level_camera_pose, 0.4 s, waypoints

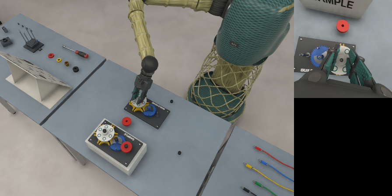R -56 1074 686, -30 90 -33, -75 0 66, 29. Camera 1173, 0 84 54, 100 0 0
R486768421470590467425500566029

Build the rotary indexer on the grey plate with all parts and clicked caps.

R486772421470590467425500566019
